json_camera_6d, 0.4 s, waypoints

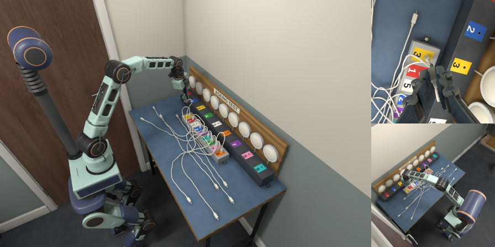R 3 -162 1427, 22 62 76, 43 -76 49, 11. Base. Camera 1024, -4 -75 -66
{"arm": {"position": [0.003, -0.162, 1.427], "rotation": [-0.876, -0.215, 0.432, 0.428, -0.758, 0.493], "gripper": 0.011}, "base": [0.000, 0.000, 0.000]}

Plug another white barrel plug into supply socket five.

{"arm": {"position": [0.039, -0.115, 1.395], "rotation": [-0.872, 0.089, 0.482, 0.253, -0.760, 0.598], "gripper": 0.000}, "base": [0.000, 0.000, 0.000]}
